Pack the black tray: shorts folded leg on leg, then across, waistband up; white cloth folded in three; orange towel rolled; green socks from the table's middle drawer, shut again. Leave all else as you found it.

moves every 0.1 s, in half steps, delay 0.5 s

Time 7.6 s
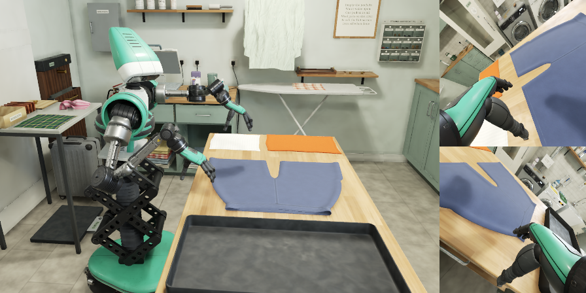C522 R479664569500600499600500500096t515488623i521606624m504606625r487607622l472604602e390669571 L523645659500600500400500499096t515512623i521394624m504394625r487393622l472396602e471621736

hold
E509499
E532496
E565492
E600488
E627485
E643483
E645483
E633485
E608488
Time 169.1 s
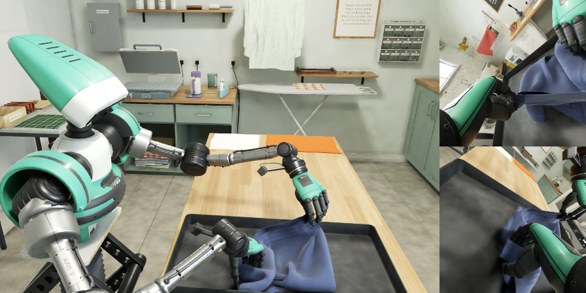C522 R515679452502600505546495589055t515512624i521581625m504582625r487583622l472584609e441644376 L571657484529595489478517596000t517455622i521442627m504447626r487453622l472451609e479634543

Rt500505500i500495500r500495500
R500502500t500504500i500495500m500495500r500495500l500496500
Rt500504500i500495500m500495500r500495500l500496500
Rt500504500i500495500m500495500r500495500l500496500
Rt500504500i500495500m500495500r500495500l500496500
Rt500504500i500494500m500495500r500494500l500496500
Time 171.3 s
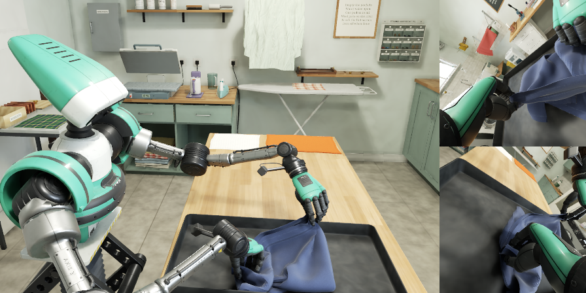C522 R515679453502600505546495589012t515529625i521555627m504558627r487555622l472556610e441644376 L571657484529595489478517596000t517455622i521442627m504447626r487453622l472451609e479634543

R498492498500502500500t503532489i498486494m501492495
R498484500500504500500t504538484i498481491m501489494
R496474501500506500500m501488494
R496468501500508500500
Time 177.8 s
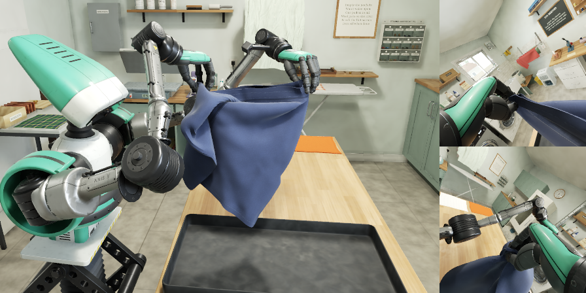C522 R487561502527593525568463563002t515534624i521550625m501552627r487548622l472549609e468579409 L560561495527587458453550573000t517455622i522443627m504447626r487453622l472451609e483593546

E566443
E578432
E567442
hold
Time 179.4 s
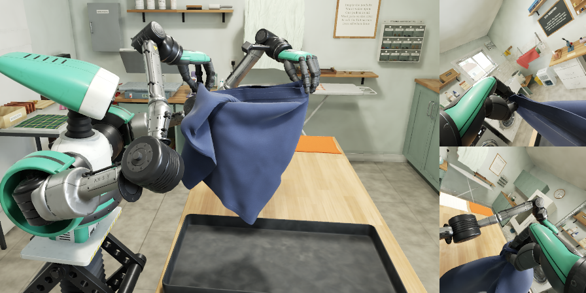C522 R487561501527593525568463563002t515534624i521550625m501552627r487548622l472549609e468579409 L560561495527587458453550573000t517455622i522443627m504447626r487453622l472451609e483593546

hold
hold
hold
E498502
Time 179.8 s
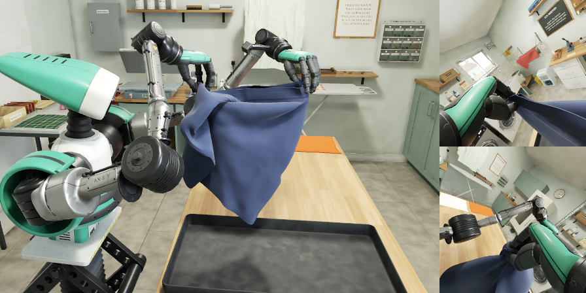C522 R487561501527593525568463563002t515534624i521550625m501552627r487548622l472549609e468579409 L560561495527587458453550573000t517455622i522443627m504447626r487453622l472451609e483593546

E489517
E475539
E464555
E466551
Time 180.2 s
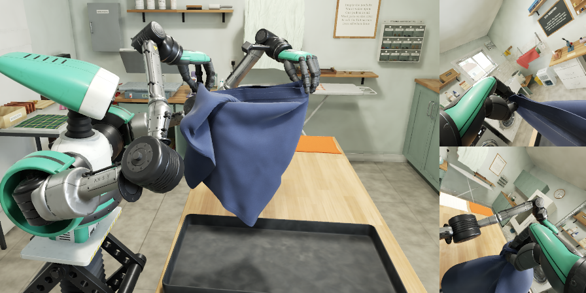C522 R487561501527593525568463563002t515534624i521550625m501552627r487548622l472549609e468579409 L560561495527587458453550573000t517455622i522443627m504447626r487453622l472451609e483593546

hold
hold
hold
hold
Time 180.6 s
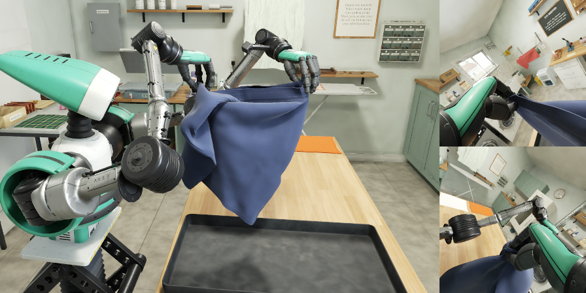C522 R487561501527593525568463563002t515534624i521550625m501552627r487548622l472549609e468579409 L560561495527587458453550573000t517455622i522443627m504447626r487453622l472451609e483593546

hold
hold
hold
hold
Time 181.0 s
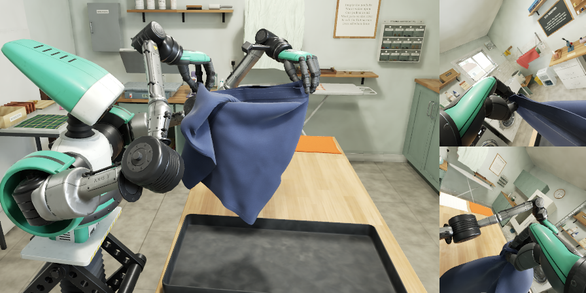C522 R487561501527593525568463563002t515534624i521550625m501552627r487548622l472549609e468579409 L560561495527587458453550573000t517455622i522443627m504447626r487453622l472451609e483593546

B500503500
B500508500
B500514500
L500500506 B500519500
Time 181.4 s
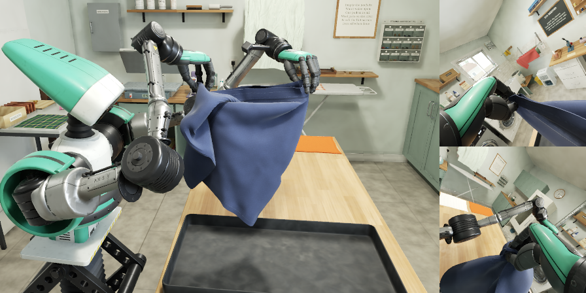C522 R487561501527593525568463563002t515534624i521550625m501552627r487548622l472549609e468579409 L560561495527587458453550573000t517455622i522443627m504447626r487453622l472451609e483593546

B500524500
B500529500
B500534500
B499539500
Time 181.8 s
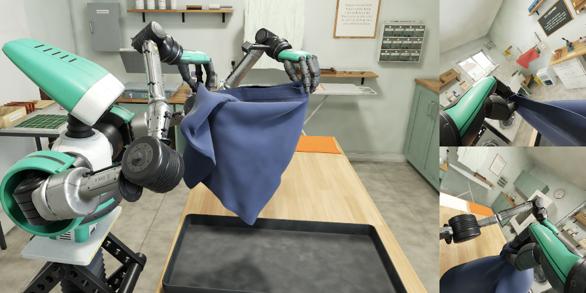C522 R487561503527593526568463563002t515534624i521550625m501552627r487548622l472549609e468579412 L560561497527587458453550573000t517455622i522443627m504447626r487453622l472451609e483593549

B499543500
L498498506 B500547500
R498498504 B500551500
B499555500
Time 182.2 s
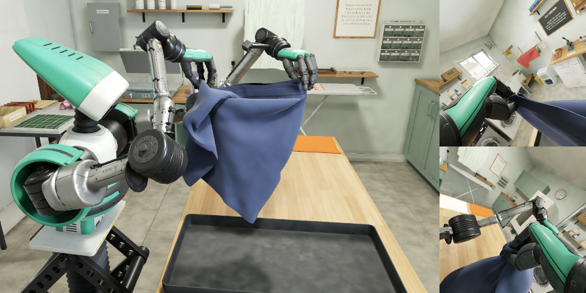C522 R488561513527593525568463563002t515534624i521550625m501552627r487548622l472549609e469579420 L561561507527587458453550573000t517455622i522443627m504447626r487453622l472451609e483593556

B499558500
B500560500
B500562500
B500564500
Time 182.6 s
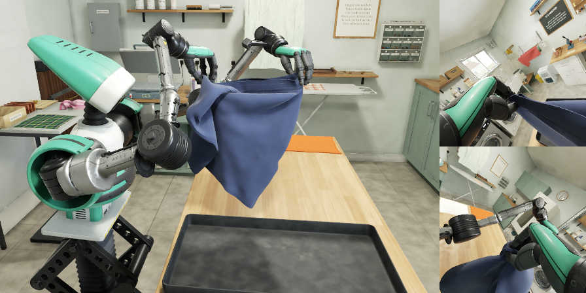C522 R489561534527593525568463563002t515534624i521550625m501552627r487548622l472549609e470579442 L562561527527587458453550573000t517455622i522443627m504447626r487453622l472451609e485593579

B499565500
B499566500
B499567500
B500567500
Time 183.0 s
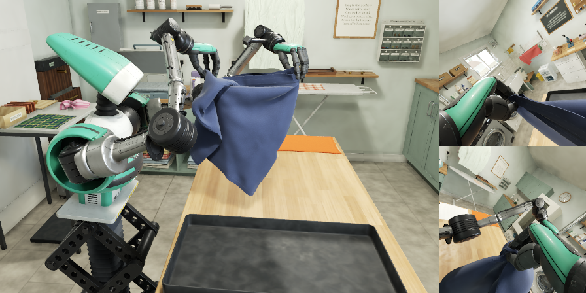C522 R491561558527593525568463563002t515534624i521550625m501552627r487548622l472549609e472579466 L564561552527587458453550573000t517455622i522443627m504447626r487453622l472451609e487593603

B500566500
B500565500
B499564500
B499562500
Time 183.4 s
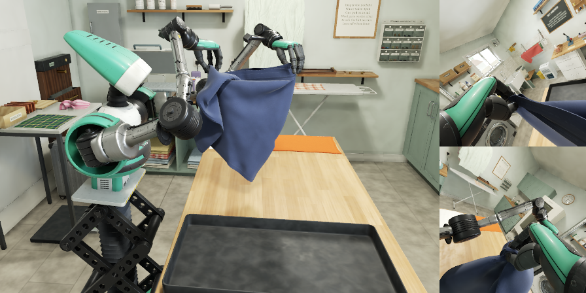C522 R493561585527593525568463563002t515534624i521550625m501552627r487548622l472549609e474579493 L566561578527587458453550573000t517455622i522443627m504447626r487453622l472451609e489593629

B500560500
B500557500
B499554500
B499551500
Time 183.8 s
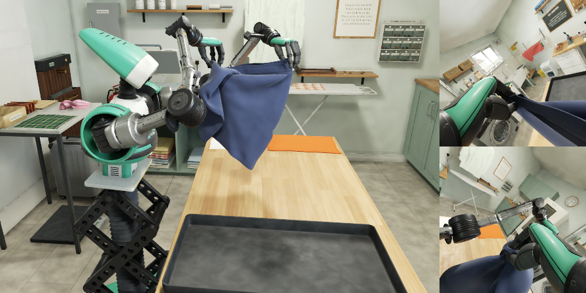C522 R496561612527593525568463563002t515534624i521550625m501552627r487548622l472549609e476579519 L568561605527587458453550573000t517455622i522443627m504447626r487453622l472451609e491593656

B500548500
B500543500
B500538500
B500534500
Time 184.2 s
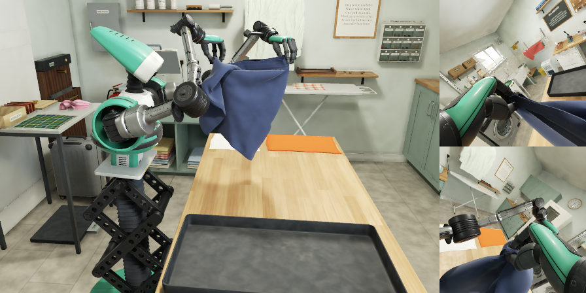C522 R498561635527593525568463563002t515534624i521550625m501552627r487548622l472549609e478579543 L570561629527586458453550573000t517455622i522443627m504447626r487453622l472451609e493593679

B500530500
B499524500
B500519500
B500514500
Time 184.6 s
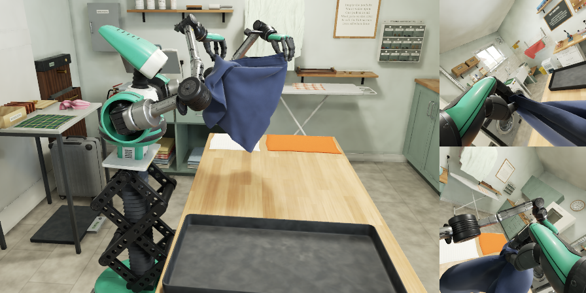C522 R499561653527593525568463563002t515534624i521550625m501552627r487548622l472549609e480579561 L571561647527586458453550573000t517455622i522443627m504447626r487453622l472451609e494593697

B500509500
hold
hold
hold
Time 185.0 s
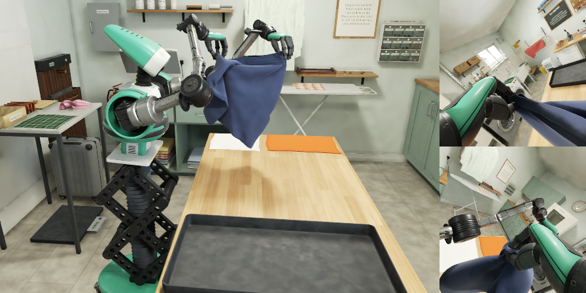C522 R500561664527593525568463563002t515534624i521550625m501552627r487548622l472549609e480579571 L572561657527586458453550573000t517455622i522443627m504447626r487453622l472451609e495593707

hold
hold
hold
hold
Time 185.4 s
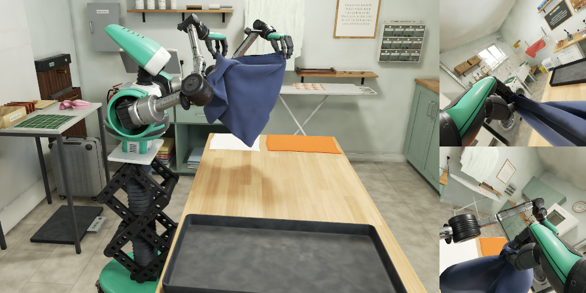C522 R500561666527593525568463563002t515534624i521550625m501552627r487548622l472549609e481579573 L572561659527586458453550573000t517455622i522443627m504447626r487453622l472451609e495593710

hold
hold
hold
hold
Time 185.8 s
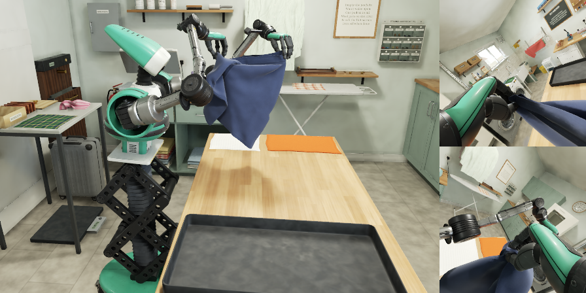C522 R500561665527593525568463563002t515534624i521550625m501552627r487548622l472549609e480579573 L572561659527587458453550573000t517455622i522443627m504447626r487453622l472451609e495593710

hold
hold
hold
hold
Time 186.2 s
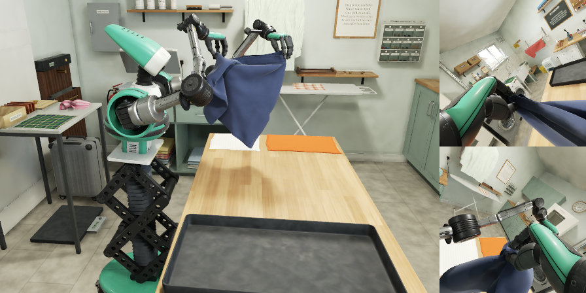C522 R500561665527593525568463563002t515534624i521550625m501552627r487548622l472549609e480579573 L572561659527587458453550573000t517455622i522443627m504447626r487453622l472451609e495593710

hold
hold
hold
hold
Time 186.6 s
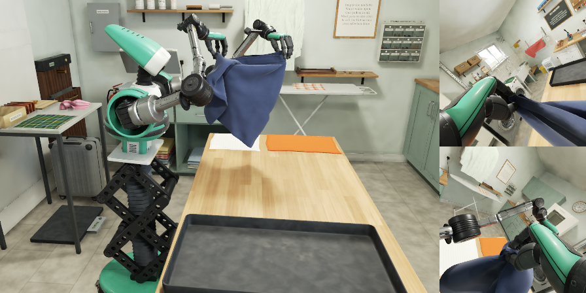C522 R500561665527593525568463563002t515534624i521550625m501552627r487548622l472549609e480579573 L572561659527587458453550573000t517455622i522443627m504447626r487453622l472451609e495593710

hold
hold
hold
hold
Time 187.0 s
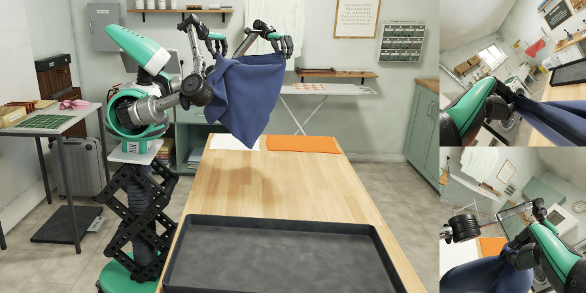C522 R500561665527593525568463563002t515534624i521550625m501552627r487548622l472549609e480579573 L572561659527587458453550573000t517455622i522443627m504447626r487453622l472451609e495593710

hold
hold
hold
hold
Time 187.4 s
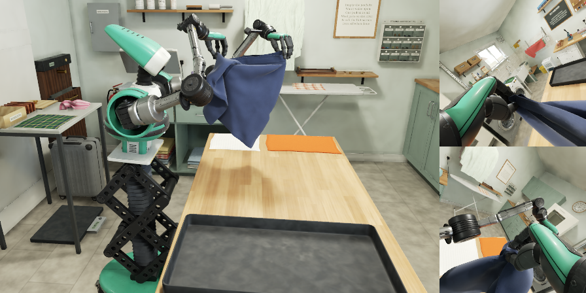C522 R500561665527593525568463563002t515534624i521550625m501552627r487548622l472549609e480579573 L572561659527587458453550573000t517455622i522443627m504447626r487453622l472451609e495593710

hold
hold
hold
hold
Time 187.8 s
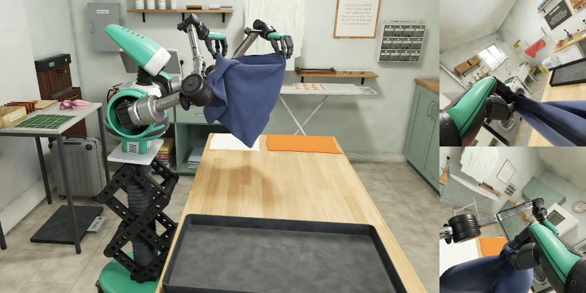C522 R500561665527593525568463563002t515534624i521550625m501552627r487548622l472549609e480579573 L572561659527587458453550573000t517455622i522443627m504447626r487453622l472451609e495593710

hold
hold
hold
hold
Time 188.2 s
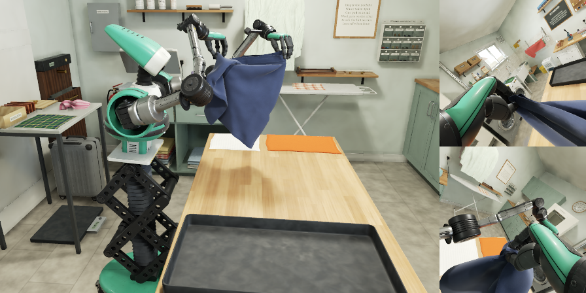C522 R500561665527593525568463563002t515534624i521550625m501552627r487548622l472549609e480579573 L572561659527587458453550573000t517455622i522443627m504447626r487453622l472451609e495593710

hold
hold
hold
hold
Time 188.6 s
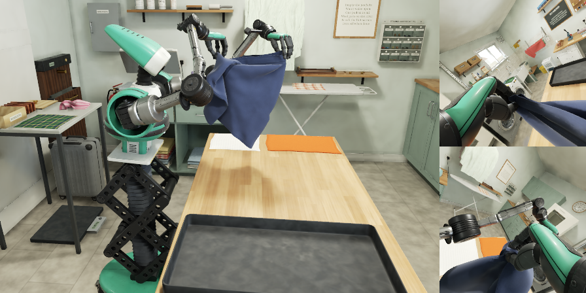C522 R500561665527593525568463563002t515534624i521550625m501552627r487548622l472549609e480579573 L572561659527587458453550573000t517455622i522443627m504447626r487453622l472451609e495593710

R500510494 L502510494500502500500
R502522486498502502500 L506524486502502500500
R506536476 L510538476502504502500
R506544470498504502500 L512544470502506502500
R504548466498504502500 L510548466504506502500
R502546466498504504500 L509546464504506502500
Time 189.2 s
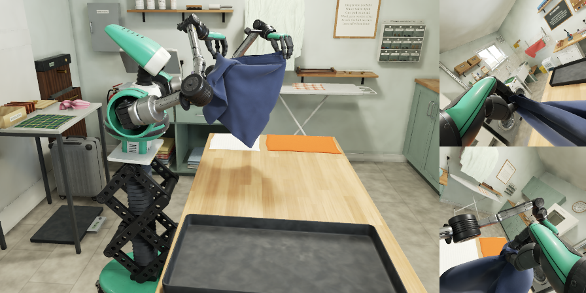C522 R500561665527593525568463563002t515534624i521550625m501552627r487548622l472549609e480579573 L572561659527587458453550573000t517455622i522443627m504447626r487453622l472451609e495593710

R501542464496504504500 L505544464
R499540462496504504500 L503542462500504500500
R499538460496504504500 L503540460
R499538458 L503538456502504500500
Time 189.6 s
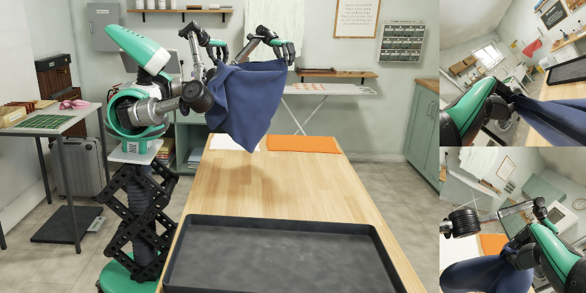C522 R501570660527593523570464562002t515534624i521550625m501552627r487548622l472549609e481586567 L575570653525588459455548576000t517455622i522443627m504447626r487453622l472451609e496597707

R497536454496504504500 L501536454
R497534452496504504500 L501536452
R497534452496504504500 L499536452500502500500
R497534452496502504500 L499536452
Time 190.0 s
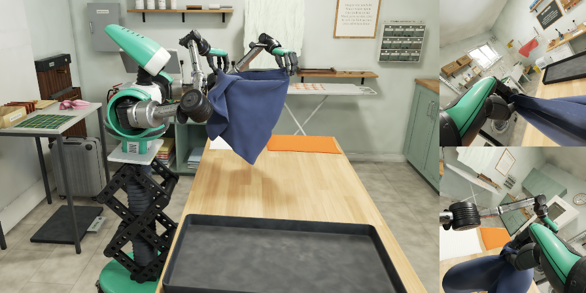C522 R501578653525594521572467560002t515534624i521550625m501552627r487548622l472549609e480591561 L575578646523588459457547577000t517455622i522443627m504447626r487453622l472451609e497601705

R495534452496504504500 L499536452500504500500
R495534454498504504500 L497536452
R495536454498504504500 L497538454500502500500
R495538456496504506500 L495538454500502500500
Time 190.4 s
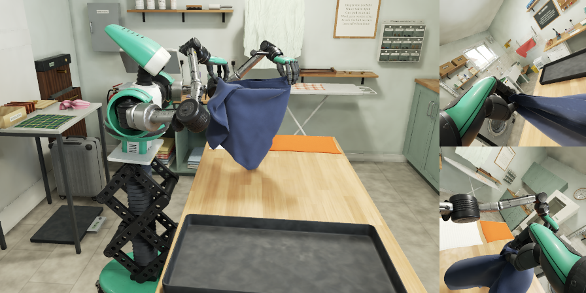C522 R501587642523595518575470559002t515534624i521550625m501552627r487548622l472549609e476599551 L576587636522589460458546578000t517455622i522443627m504447626r487453622l472451609e497607700

R495538456 L495538456
R495538456496502504500 L495538456500502500500
R495538456498504504500 L497540458
R497538458498504504500e451518459 L497540458500502500500
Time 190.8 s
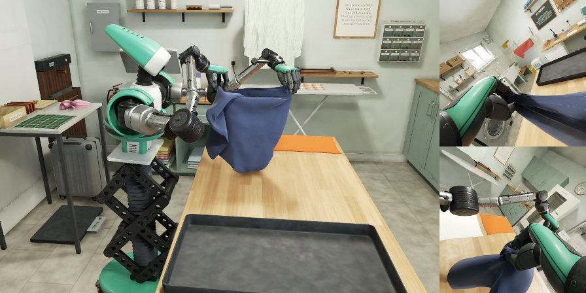C522 R500594633522596516577473558002t515534624i521549625m501552627r487548622l472549609e471605543 L575594626521589459460546579000t517455622i522443627m504447626r487453622l472451609e497611696

R497538458498504504500 L495540458
R495540456496504504500 L495538458
R495540456496504504500 L495540456500502500500e498510488
R495538458 L497540458e500504494
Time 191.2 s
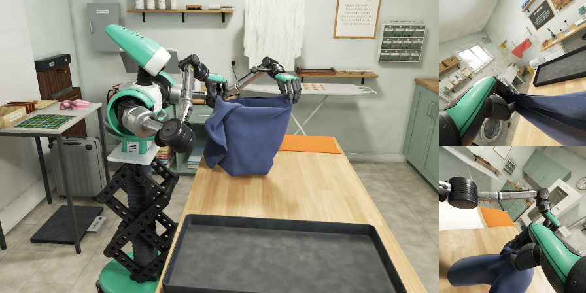C522 R499603624519597514579476556002t515534624i521549625m501552627r487548622l472549609e463611535 L575603617520589459461545580000t517455622i522443627m504447626r487453622l472451609e497615692

R495540458498502504500 L497540458e500502496
R497538460498504504500 L495538460500502498500e498502492
R496532466498504504500 L494532468e498502492
R496522476 L496522478e498502494
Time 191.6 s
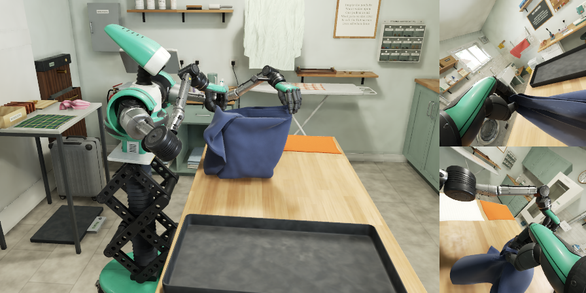C522 R499611615517598512581479555002t515534624i521549625m501552627r487548622l472549609e451614527 L574611608519589459462545581000t517455622i522443627m504447626r487453622l472451609e496618688

R496510488 L498512488e500500498
hold
hold
hold
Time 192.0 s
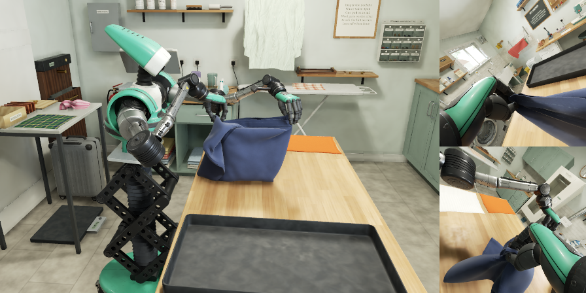C522 R498619607515598510583482553002t515534624i521549625m501552627r487548622l472549609e439615521 L573619600519589459463545581000t517455622i522443627m504447626r487453622l472451609e495618687

hold
hold
hold
hold
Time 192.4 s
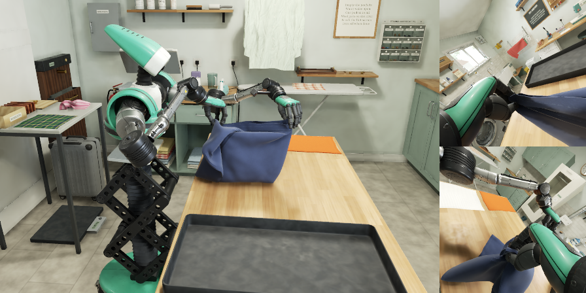C522 R498620605515598510583482553002t515534624i521549625m501552627r487548622l472549609e435615520 L573621598519589459463545581000t517455622i522443627m504447626r487453622l472451609e495618687

hold
hold
hold
hold
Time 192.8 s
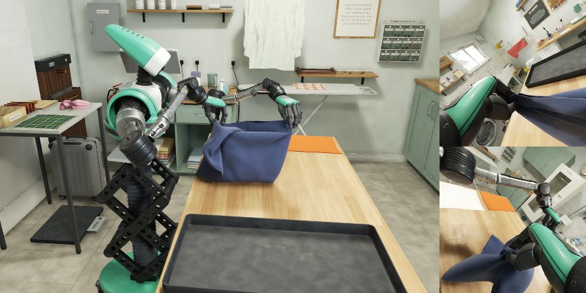C522 R498620605515598510583482553002t515534624i521549625m501552627r487548622l472549609e435615520 L573621598519589459463545581000t517455622i522443627m504447626r487453622l472451609e495618687

hold
hold
hold
hold
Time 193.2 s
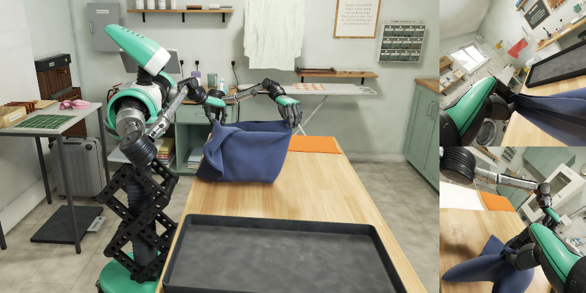C522 R498620605515598510583482553002t515534624i521549625m501552627r487548622l472549609e435615520 L573621599519589459463545581000t517455622i522443627m504447626r487453622l472451609e495618687

hold
hold
hold
hold
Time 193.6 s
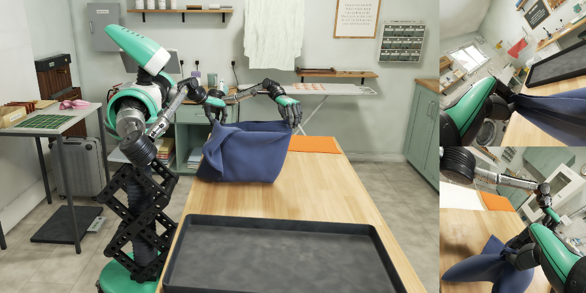C522 R498620605515598510583482553002t515534624i521549625m501552627r487548622l472549609e435615520 L573621599519589459463545581000t517455622i522443627m504447626r487453622l472451609e495618687

hold
hold
hold
hold
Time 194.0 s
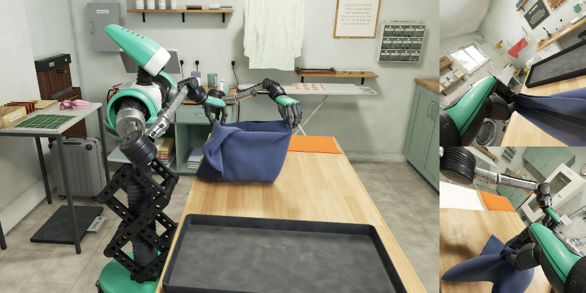C522 R498620605515598510583482553002t515534624i521549625m501552627r487548622l472549609e435615520 L573621599519589459463545581000t517455622i522443627m504447626r487453622l472451609e495618687

hold
hold
hold
hold
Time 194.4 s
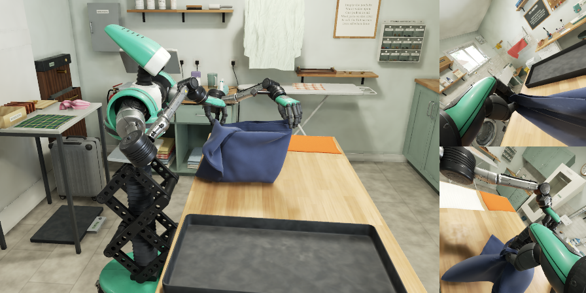C522 R498620605515598510583482553002t515534624i521549625m501552627r487548622l472549609e435615520 L573621598519589459463545581000t517455622i522443627m504447626r487453622l472451609e495618687

hold
hold
hold
hold
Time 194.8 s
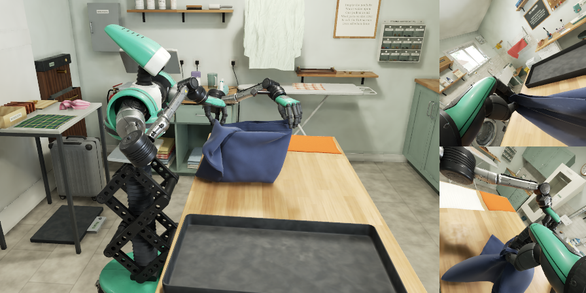C522 R498620605515598510583482553002t515534624i521549625m501552627r487548622l472549609e435615520 L573621598519589459463545581000t517455622i522443627m504447626r487453622l472451609e495618687

hold
hold
hold
R502510496498498502500 L500510498
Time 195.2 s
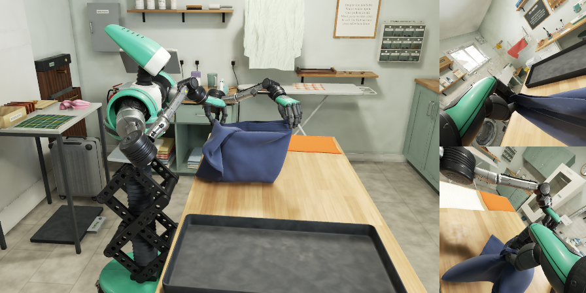C522 R498620605515598510583482553002t515534624i521549625m501552627r487548622l472549609e435615520 L573621598519589459463545581000t517455622i522443627m504447626r487453622l472451609e495618687

R504524490498496502500 L498524492
R504538482498494504500 L496540488e498516502
R504546478496490504500 L494546484500498500500e498516506
R504550478496490504500 L496550486e498518504
R506552480496490504500 L496552486500498500500
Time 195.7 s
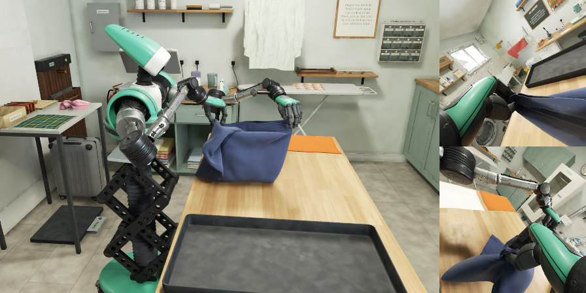C522 R498620605515598510583482553002t515534624i521549625m501552627r487548622l472549609e435615520 L573621598519589459463545581000t517455622i522443627m504447626r487453622l472451609e495619687

R506554482496490504500 L496550488502498500500
R506554482496490504500 L496548486
R502554482498488504500 L496546488500498500500
R502552484498488504500 L494546488500498502500e496514500
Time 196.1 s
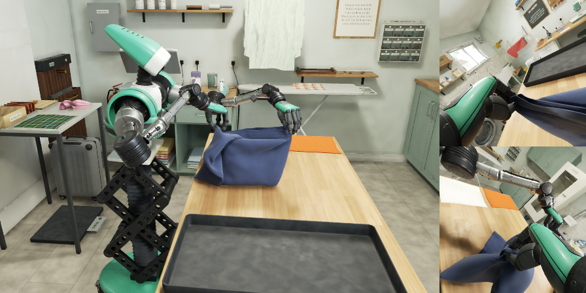C522 R499629602511599508580486559002t515534624i521549625m501552627r487548622l472549609e428613518 L572629596519589459462545581000t517455622i522443627m504447626r487453622l472451609e495622687

R502554484496490504500 L494544490e498508504
R500554486496492504500 L498542492500498500500e498508502
R498554488 L498542494500496500500
R498554488498498502500 L496540494
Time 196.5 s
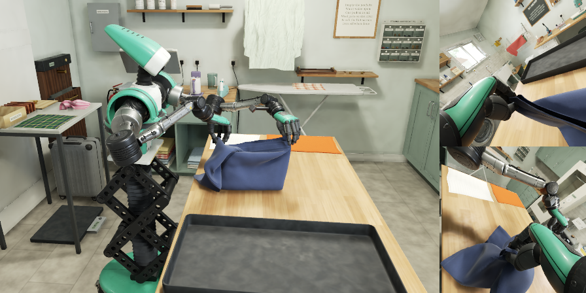C522 R500640598508599506576490564002t515534624i521549625m501551627r487548622l472549609e423612517 L572639593520590460461544581000t517455622i522443627m504447626r487453622l472451609e493627686

R498554488 L494538494500496500500
R498554488498500500500 L496536492
R498556488498500500500 L496538494500496500500e496510500
R498556490498500502500 L496536494e500504504
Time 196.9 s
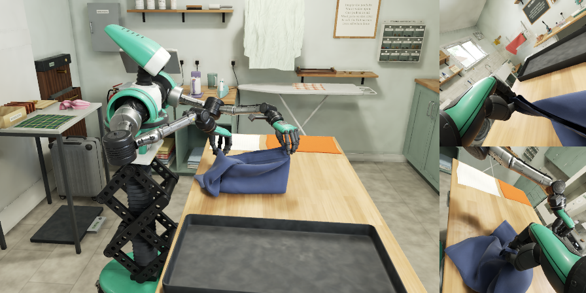C522 R500651595505600505571493570002t515534624i521549625m501551627r488547622l472549609e421612517 L571648591520590461460544580000t517455622i522443627m504447626r487453622l472451609e493629686

R498556490498500502500 L496534498500496500500
R498556492498500502500 L496532498
R498544494 L498526498500498500500
R498530496498500500500 L498518498
